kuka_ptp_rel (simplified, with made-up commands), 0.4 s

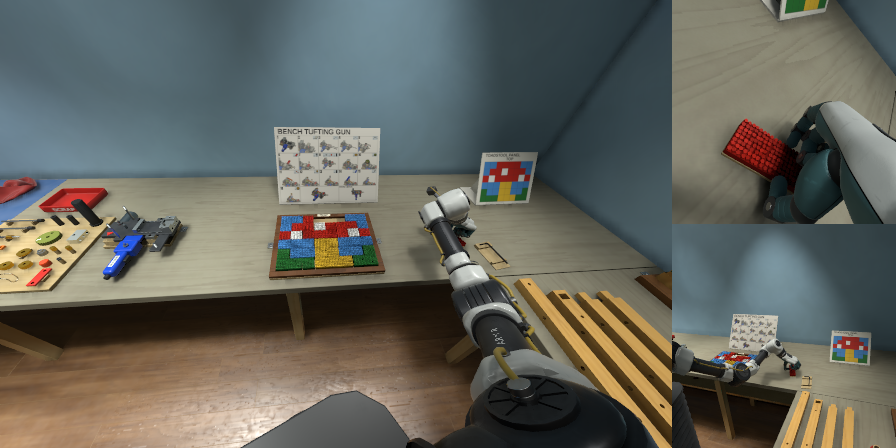R joints 33 44 59 4 -80 72, 445 -694 14, 1 0 -100, -1 -100 0, 21, tips 17 21 106, 17 71 107, 6 44 72, -10 40 64, -21 39 58. Torso joints 258. Base. Head -26 38. Camera 123 -43 600, 64 -34 -69, -43 -90 4

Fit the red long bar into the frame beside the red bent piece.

PTP_REL {A1 0.43, A2 2.73, A3 6.61, A4 2.60, A5 -6.48, A6 -1.77}
GRIP(5.8)
SET_thumb({thumb_x 0.2, thumb_y 4.4, thumb_z -0.6})
SET_index({index_x 1.0, index_y -3.1, index_z -0.9})
SET_middle({middle_x 0.0, middle_y 0.1, middle_z -4.2})
SET_ring({ring_x 0.1, ring_y -0.1, ring_z -3.9})
SET_little({little_x -0.2, little_y 0.0, little_z -3.1})
